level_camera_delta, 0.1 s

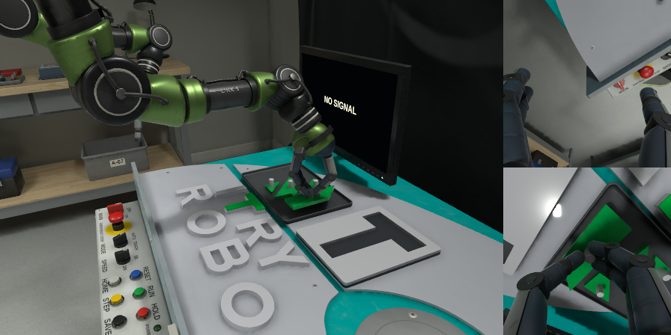R 117 401 739, 0 100 0, -92 0 40, 5, tips 0 -11 145, 12 10 146, -12 12 146. L -292 325 999, 0 100 0, -32 0 -95, 126, tips 0 75 145, 12 -74 147, -12 -74 147. Camera 459, -2 42 91, 100 5 0

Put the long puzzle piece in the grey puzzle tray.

R497501506500500500498t500501500i500499500m500499499 L500500500
